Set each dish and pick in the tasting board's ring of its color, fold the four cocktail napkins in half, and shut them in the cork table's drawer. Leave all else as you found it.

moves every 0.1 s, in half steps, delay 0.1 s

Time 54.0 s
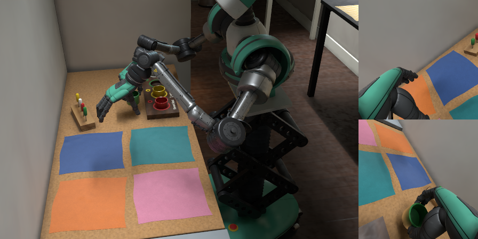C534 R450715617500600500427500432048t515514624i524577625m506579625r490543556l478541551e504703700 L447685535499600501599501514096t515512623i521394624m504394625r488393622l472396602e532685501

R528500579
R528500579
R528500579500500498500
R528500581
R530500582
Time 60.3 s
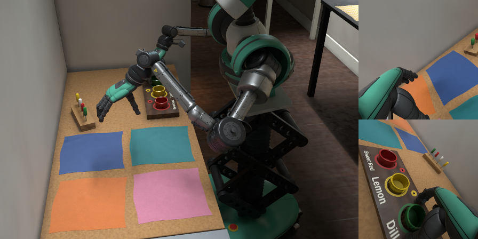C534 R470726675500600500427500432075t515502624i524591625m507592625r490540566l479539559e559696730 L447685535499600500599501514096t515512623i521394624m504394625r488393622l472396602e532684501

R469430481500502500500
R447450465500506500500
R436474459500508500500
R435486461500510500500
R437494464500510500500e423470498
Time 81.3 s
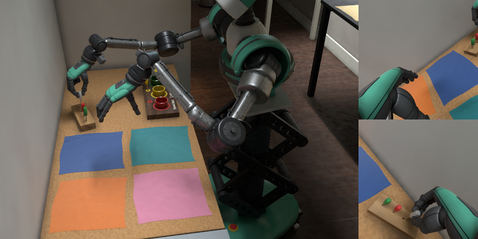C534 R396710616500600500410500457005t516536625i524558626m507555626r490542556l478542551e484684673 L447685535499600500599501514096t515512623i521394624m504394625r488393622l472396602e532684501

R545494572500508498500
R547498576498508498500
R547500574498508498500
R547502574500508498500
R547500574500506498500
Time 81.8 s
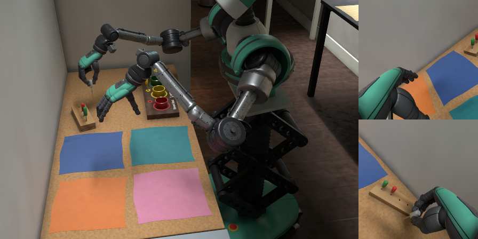C534 R406706632499600500407499464005t516536624i524558626m507555626r490543556l478542551e490689691 L447685535499600501599501514096t515512623i521394624m504394625r488393622l472396602e532685501

R549502575500506498500
R549500575500506500500
R547502574500508498500
R547500574500508498500
R547500574500508498500
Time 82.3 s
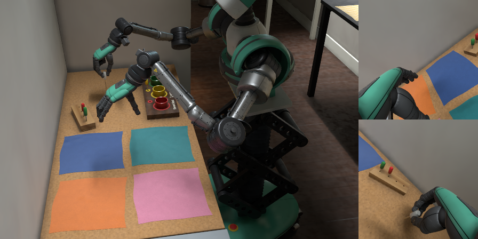C534 R418706650499600500405499469005t516536624i524558626m507555626r490543556l478542551e501692708 L447685535499600501599501514096t515512623i521394624m504394625r488393622l472396602e532685501

R547500574500508500500
R545500574500508498500
R547500574500506498500
R547500574500506498500
R547502574500508498500
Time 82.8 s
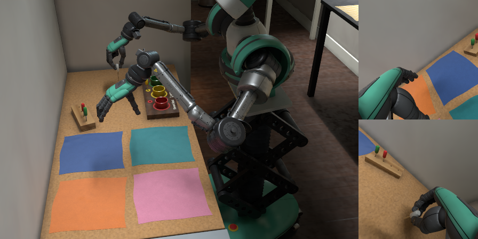C534 R429706669500600500403500475005t516536624i524558626m507555626r490543556l478542551e515689724 L447685535499600501599501514096t515512623i521394624m504394625r488393622l472396602e532685501

R547500574500508500500
R544500570500508500500
R543498563e568472531
R541500563500506498500e562526508
R544502570498510498500
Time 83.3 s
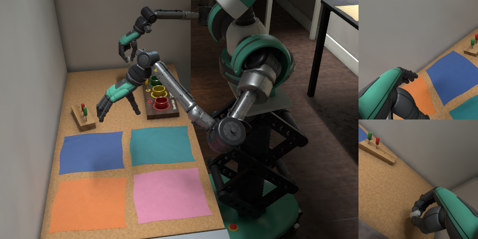C534 R440706686499600500402499481005t516536624i524558626m507555626r490543556l478542551e534677737 L448685535499600501599501514096t515512623i521394624m504394625r488393622l472396602e532684501

R545508574
R545514572500504498500t500511496i499493497m499495497
R541520563502502498500
R532524552
R523522536
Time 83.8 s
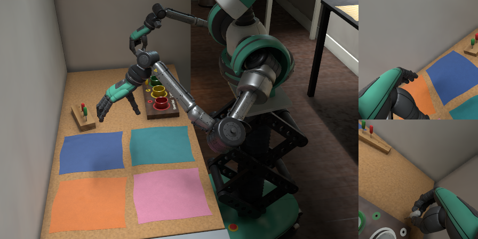C534 R451708703499600500401499486005t515536624i524558625m506555625r490543556l478542551e549692733 L447685535499600501599501514096t515512623i521394624m504394625r488393622l472396602e532685501

R515516523
R508508511
hold
hold
hold
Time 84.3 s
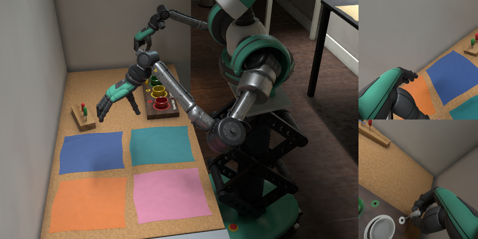C534 R454712709500600500401500486004t515537624i525558625m506554625r490543556l478542551e554696731 L447685535499600500599501514096t515512623i521394624m504394625r488393622l472396602e532685501

hold
R502502500
R502502498
R504504499
R504506499
R504508501
R502510500
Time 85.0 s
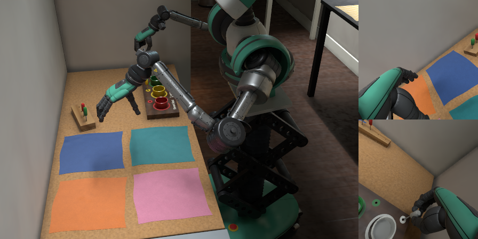C534 R455713709500600500401500486004t515537624i525558625m506554625r490543556l478542551e555696731 L447685535499600500599501514096t515512623i521394624m504394625r488393622l472396602e532685501

R502510500
R500510500
R500508498
R500508498
R500508500
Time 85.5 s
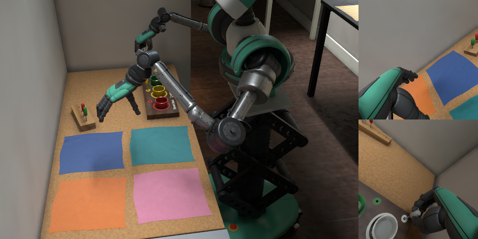C534 R455715709500600500401500486004t515537624i525558625m506554625r490543556l478542551e556697730 L447685535499600500599501514096t515512623i521394624m504394625r488393622l472396602e532685501

R500508500
R500508500
R500508500
R500510500
R500510500
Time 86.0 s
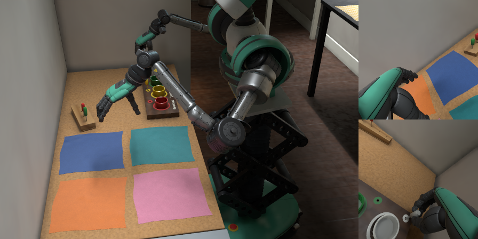C534 R455717708500600500401500486004t515537624i525558625m506554625r490543556l478542551e556698730 L447685535499600500599501514096t515512623i521394624m504394625r488393622l472396602e532685501

R500508500
R500508500
R500508500
R500510500t500510497i498492497m500496498
R500510500
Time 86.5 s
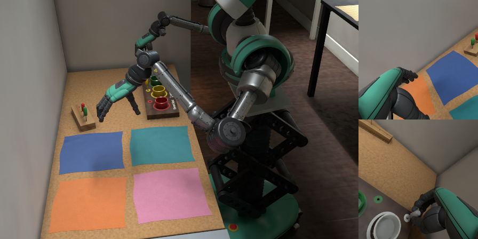C534 R455720708500600500401500486004t515537624i525558625m506554625r490543556l478542551e557698729 L447685535499600500599501514096t515512623i521394624m504394625r488393622l472396602e532685501

R500508500
R500498500
hold
hold
hold
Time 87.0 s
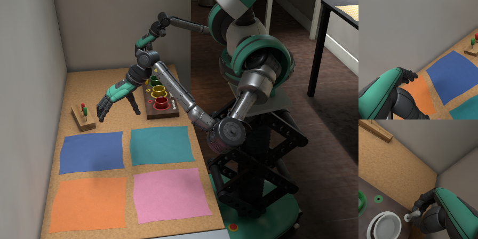C534 R455720708500600500401500486004t515536624i524557625m506554625r490543556l478542551e557698729 L447685535499600500599501514096t515512623i521394624m504394625r488393622l472396602e532685501

R502500500
hold
Rt501507498i498495499m500498499
Rt500502500i500499500m500499500
Rt500499500i500501500m500501500
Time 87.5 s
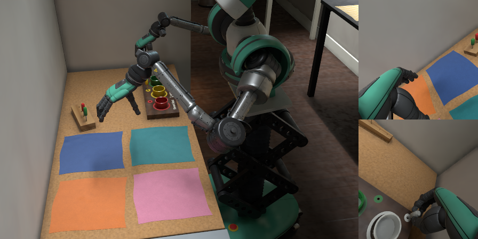C534 R455720709500600500401500486005t515536624i524558625m506554625r490543556l478542551e557698729 L447685535499600500599501514096t515512623i521394624m504394625r488393622l472396602e532685501

Rt500499500m500502500
Rt500498500i500502500m500502500
R500500500t500498500i500503500m500503500
Rt500493500i500507500m500510500r500499502l500499501
Rt500489500i500512500m500514500r501496503l501497503
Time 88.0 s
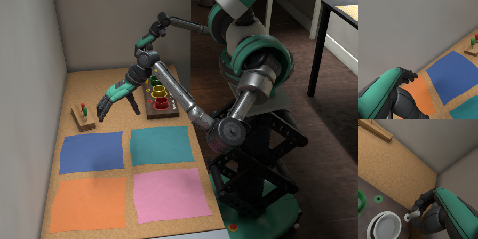C534 R455720709500600500401500486010t515533625i525560625m506557625r490543556l478542551e557698729 L447685535499600500599501514096t515512623i521394624m504394625r488393622l472396602e532685501

Rt500487500i499513500m500515500r500499505l500499504
Ri499508500r500499504l501499503
Rr500500507l500501504
Rr500499505l501499504
Rr500500504l501499504
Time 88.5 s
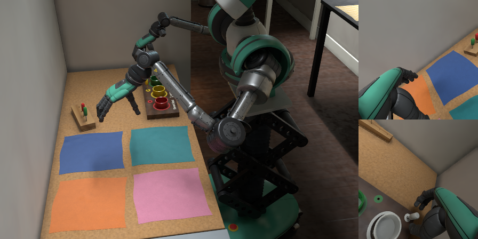C534 R455720709500600500401500486039t515520625i524574625m506574625r490541562l478540555e557698729 L447685535499600500599501514096t515512623i521394624m504394625r488393622l472396602e532685501

Rr500500502
hold
hold
R500490500
R500478500
R500458500
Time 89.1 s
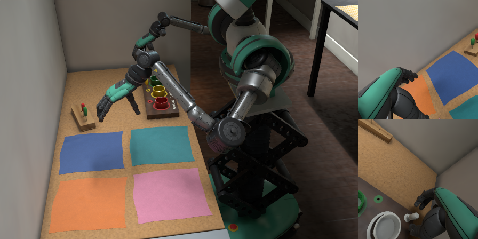C534 R455719709500600500401500486039t515519625i524574625m506574625r490540566l479539559e557698729 L447685535499600500599501514096t515512623i521394624m504394625r488393622l472396602e532685501

R497444493
R486446472
R474460447
R465480428
R460492421
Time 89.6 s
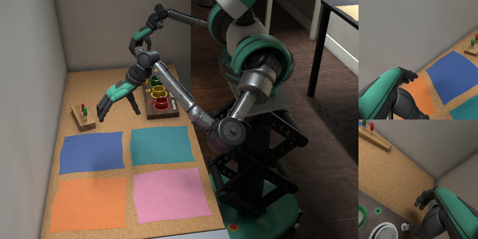C534 R452708702500600500401500486040t515519625i524574625m506574625r490540566l479539559e550693732 L448685535499600500599501514096t515512623i521394624m504394625r488393622l472396602e532685501

R461498417e438434523
R461500417
R464500423e433448503
R465500430e432506479
R463500425
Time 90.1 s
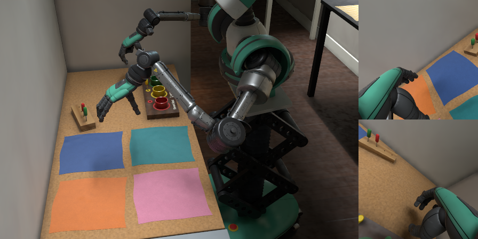C534 R442708682500600501401501486040t515519625i524574625m506574625r490540566l479539559e533678737 L447685535499600500599501514096t515512623i521394624m504394625r488393622l472396602e532685501

R460500419
R459498416
R457498416
R457498416500496502500
R458498418500492502500
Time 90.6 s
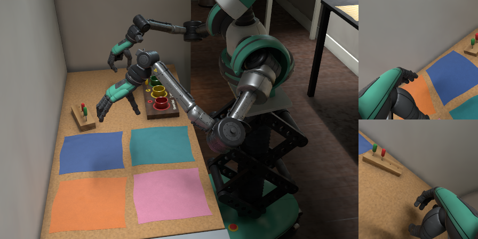C534 R432708662501600500401501486040t515519625i524574625m506574625r490540566l479539559e515690723 L447685535499600500599501514096t515512623i521394624m504394625r488393622l472396602e532685501

R458498420500490502500
R456496422500488502500
R454496422500486502500
R454496422500486500500
R454498422500488500500
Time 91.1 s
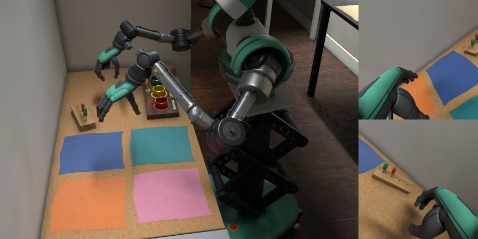C534 R420708642500600500403500476040t515519625i524574625m506574625r490540566l479539559e500694705 L447685535499600500599501514096t515512623i521394624m504394625r488393622l472396602e532685501

R453498424500488502500
R453498424500488502500
R453496424500488502500
R453496424500488502500
R451498423498488502500
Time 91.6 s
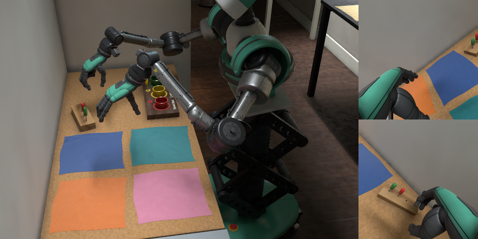C534 R409707622501600501406501466040t515519625i524574625m506574625r490540566l479539559e489691687 L447685535499600500599501514096t515512623i521394624m504394625r488393622l472396602e532685501

R453504426498488502500
R456510430500490502500
R469528451500492502500
R484546475
R495556495
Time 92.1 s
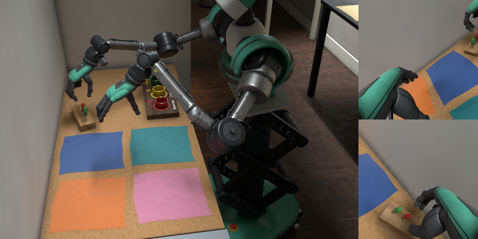C534 R399711606500600501410501457040t515519625i524574625m506574625r490540566l479539559e483684669 L447685534499600500599501514096t515512623i521394624m504394625r488393622l472396602e532685501

R498548502
R500534502
R502522500
R502512500
hold
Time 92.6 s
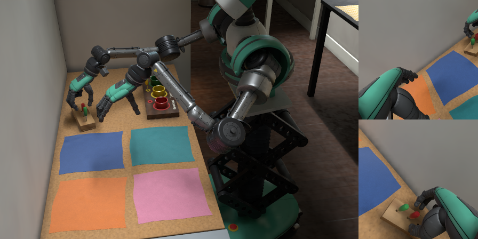C534 R399720606500600500409500458040t515519625i524574625m506574625r490540566l479539559e485688669 L447685535499600500599501514096t515512623i521394624m504394625r488393622l472396602e532685501

hold
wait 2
Rt500505500i500496500m500497500
Rt500506500i500495500m500496500
Rt500506500m500496500
Rt500505500i500495500m500496500
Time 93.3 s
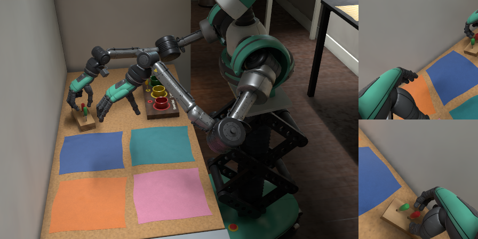C534 R399720606500600500409500458032t515524625i524570625m506571625r490540566l479539559e485688669 L447685535499600500599501514096t515512623i521394624m504394625r488393622l472396602e532685501

Rt500505500i500495500m500496500
Rt500505500i500495500m500496500
Rt500505500i500495500m500496500
Rt500505500i500495500m500496500
Rt500505500i500495500m500496500
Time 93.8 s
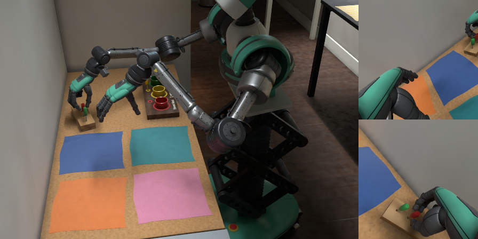C534 R399720606500600500409500458018t515531625i524563625m506565625r490540566l479539559e485688669 L447685535499600500599501514096t515512623i521394624m504394625r488393622l472396602e532685501

Rt500505500i500495500m500496500
Rt500505500i500495500m500496500
Rt500501500i500498500m500496501
Ri500500499m500496500
R500500498m500495500
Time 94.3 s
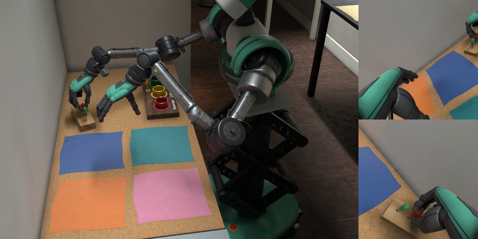C534 R399720606500600500409500458009t515534625i524559626m506559626r490540566l479539559e485688669 L447685535499600500599501514096t515512623i521394624m504394625r488393622l472396602e532685501

Rm500494500
hold
Rt500502499i499500500m500500499
Rt500507498i499498500m500499498r500500499
Rt501508498r500500497l500501498
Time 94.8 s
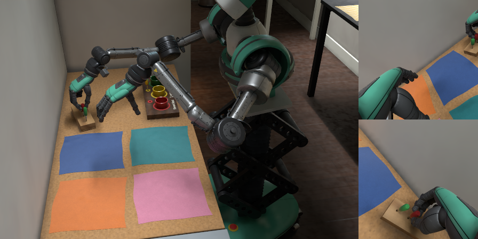C534 R399720606500600500409500458008t515534625i524560625m506555625r490540566l479539559e485688668 L447685535499600500599501514096t515512623i521394624m504394625r488393622l472396602e532685501

Rt501508498i500497499m500497499l501500497
Rt501508498i499495499m500496499r500500497
Ri499495498r500500497l501500497
Rr500500497
Rr500500497l500500498
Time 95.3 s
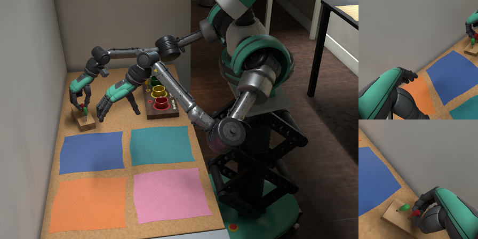C534 R399720606500600500409500458005t515537624i524559625m506554625r490540562l479539556e485688668 L447685535499600500599501514096t515512623i521394624m504394625r488393622l472396602e532685501

Rr500500497l500500498
hold
hold
Rr500501498l500501499
hold
hold
Rr499501499l500501499
hold
hold
Rr500502499
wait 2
R502494500
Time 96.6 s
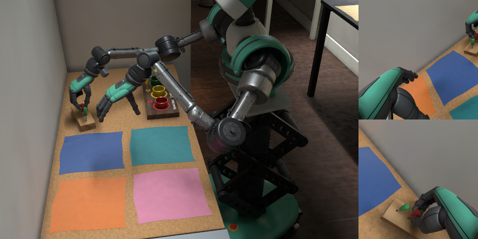C534 R399720606500600500409500458005t515537624i524559625m506554625r490543556l478541552e485688668 L447685535499600500599501514096t515512623i521394624m504394625r488393622l472396602e532685501

R502486500
R502472500
R502460500e491480505
R506446501
R514442504
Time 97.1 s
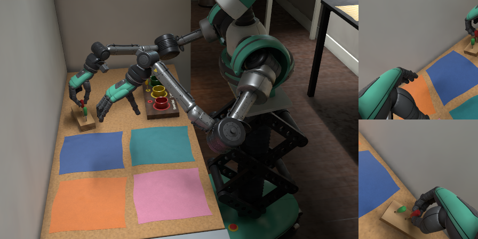C534 R399714606500600500409500458005t515537624i524559625m506554625r490543556l478541552e484686669 L447685535499600500599501514096t515512623i521394624m504394625r488393622l472396602e532685501

R534454514500494500500
R555474523500488500500
R570492531500484498500l500501500
R576498534500482498500t500509497i499494498
R580500535500482498500t501510497m500496498
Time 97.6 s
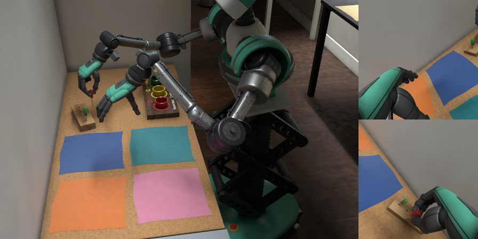C534 R410706610499600500413499451005t515537624i524559625m506554625r490543556l478541551e486688678 L447685535499600501599501514096t515512623i521394624m504394625r488393622l472396602e532685501

R580500535500482498500t501511497i499493498
R580500535500482498500
R580502535500482498500l500500499
R580502535498482498500
R577502537500482498500
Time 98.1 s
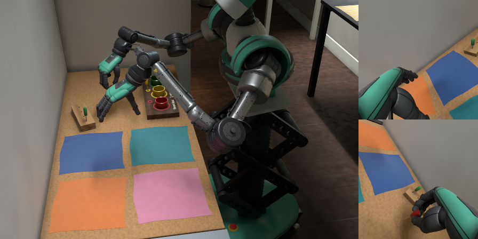C534 R430706619499600500421499438004t515537625i524559625m506554625r490543556l478542551e494695693 L447685535499600501599501514096t515512623i521394624m504394625r488393622l472396602e532685501

R577500537500482498500e539502561
R578500535500482498500
R574500534500480498500
R570502531500480498500
R568508531500486498500
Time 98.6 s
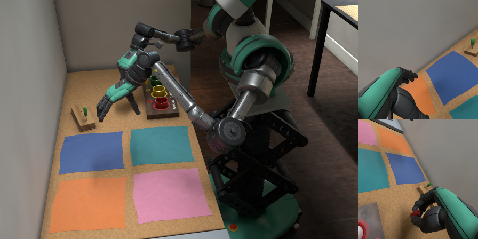C534 R450707629499600500434499425004t515537625i524559625m506554625r490543556l478542551e506696711 L447685535499600501599501514096t515512623i521394624m504394625r488393622l472396602e532685501

R568516529
R560520528
R549520522t501509497i499494498m500497499
R532516515t501507498m500498499
R519512507i499495498
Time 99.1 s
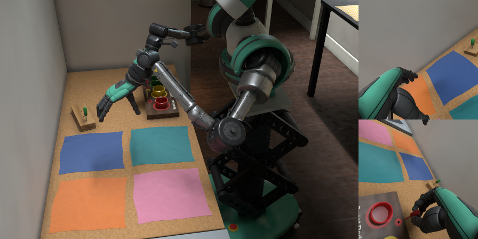C534 R463711634499600500436500424005t515537625i524559625m506554625r490543556l478542551e516695720 L448685535499600500599501514096t515512623i521394624m504394625r488393622l472396602e532685501

R508506503l501500501
hold
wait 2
R502500500
R502502500
R502504500
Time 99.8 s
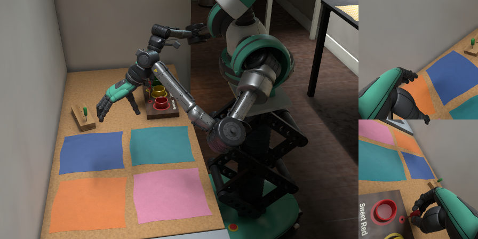C534 R465712635500600500436500423005t515537625i524559625m507555625r490543556l478542551e518694722 L447685535499600500599501514096t515512623i521394624m504394625r488393622l472396602e532685501

R502506500
R502508498
R502508498
R502508500
R502508500
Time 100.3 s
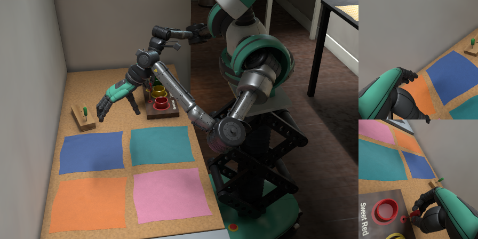C534 R465714635500600500436500424005t515537625i524559625m507555625r490543556l478542551e519694723 L447685535499600500599501514096t515512623i521394624m504394625r488393622l472396602e532685501

R500510500
R500510500
R500510500
R500508500
R500508500
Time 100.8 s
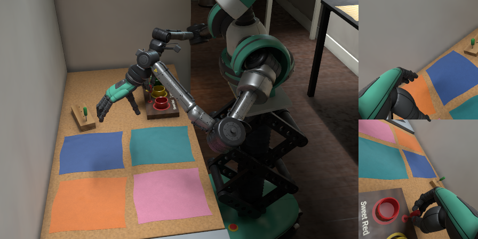C534 R465716635500600501436500423005t515537625i524559625m507555625r490543556l478542551e520695723 L447685535499600500599501514096t515512623i521394624m504394625r488393622l472396602e532685501

R500508500
R500508500
R500508500
R500508500498500500500
R502510500
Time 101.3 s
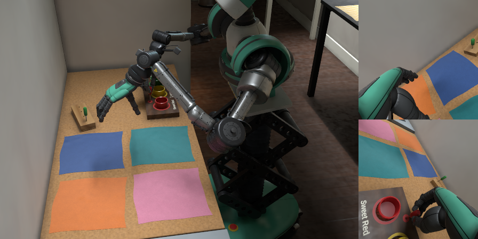C534 R465718635500600500436500423005t515537625i524559625m507555625r490543556l478542551e521695723 L447685535499600500599501514096t515512623i521394624m504394625r488393622l472396602e532685501

R502510500
R500508500
R500508500
R500508500
R500508500
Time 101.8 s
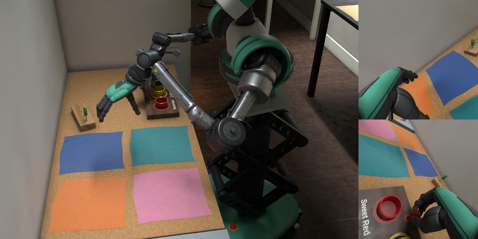C534 R465721635500600500436500423005t515537625i524559625m507554625r490543556l478542551e522696724 L447685535499600500599501514096t515512623i521394624m504394625r488393622l472396602e532685501

R500498500t502508497i499494498
hold
hold
hold
hold
